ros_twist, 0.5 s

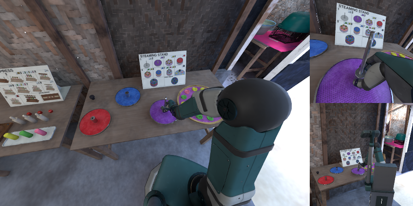R 433 316 68, -3 48 -88, 100 7 0, 24, tips 16 26 124, 22 64 125, 4 66 125. Base. Head 24 53. Camera 8 204 708, 55 25 -80, 41 -91 0

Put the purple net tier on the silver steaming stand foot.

twist: {linear: {x: 0.000, y: 0.000, z: 0.000}, angular: {x: 0.00, y: 0.00, z: 0.00}}
gripper: {position: 0.029}
thumb: {thumb_x: 0.000, thumb_y: -0.047, thumb_z: 0.011}
index: {index_x: 0.003, index_y: 0.031, index_z: 0.007}
middle: {middle_x: -0.002, middle_y: 0.019, middle_z: 0.004}
cmd_vel: {linear: {x: 0.000, y: 0.000}, angular: {z: 0.000}}
head: {pan: 0.00, tilt: 0.00}
